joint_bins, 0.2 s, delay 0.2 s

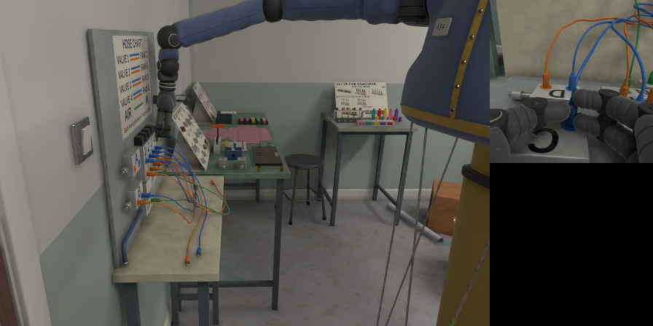R joints 97 60 -114 78 -68 3 29, 837 -658 241, 9 -2 -100, 19 98 -1, 2, tips 0 -13 159, 15 11 160, -15 13 161. Torso joints 910. Base. Camera 870 772 606, -22 -92 -32, -97 23 1

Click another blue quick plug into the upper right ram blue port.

128 128 128 128 128 128 128 25 128 128 128 128 128 128 128 128 128 128 128 128 128
